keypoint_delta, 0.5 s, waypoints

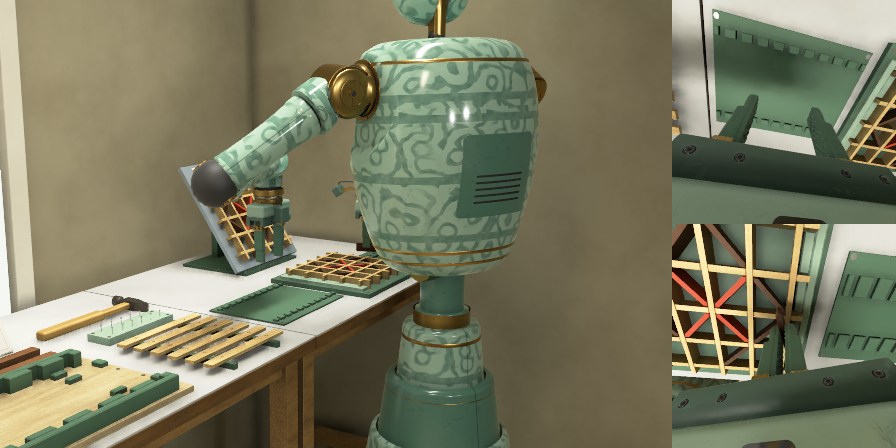R 83 498 2241, 0 100 1, 19 -1 98, 5. L -150 456 1931, 0 100 0, 50 0 87, 60. Base. Camera 569, 0 20 98, 100 0 0

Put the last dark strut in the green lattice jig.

R499503387509499503492499493 L500500500500500500500500500 B500500500
